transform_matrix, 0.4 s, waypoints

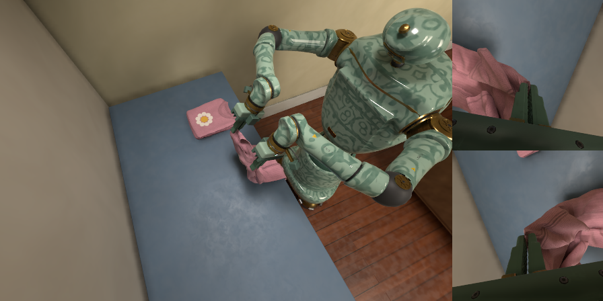R 633 -89 273, 51 0 -86, -86 0 -51, 5. L 631 79 269, 50 1 -86, 86 1 50, 3. Base. Camera 826 319 971, -16 -43 -89, -92 38 -2
right matrix: -0.001 -0.860 0.511 0.633 -1.000 0.002 0.001 -0.089 -0.002 -0.511 -0.860 0.273; gripper: 0.005
left matrix: -0.017 0.864 0.503 0.631 1.000 0.011 0.014 0.079 0.006 0.503 -0.864 0.269; gripper: 0.003
base: 0.000 0.000 0.000

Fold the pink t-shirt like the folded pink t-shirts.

right matrix: -0.001 -0.860 0.510 0.602 -1.000 0.002 0.000 -0.089 -0.001 -0.510 -0.860 0.274; gripper: 0.007
left matrix: -0.017 0.866 0.499 0.601 1.000 0.011 0.015 0.079 0.007 0.500 -0.866 0.270; gripper: 0.000
base: 0.027 0.000 0.000
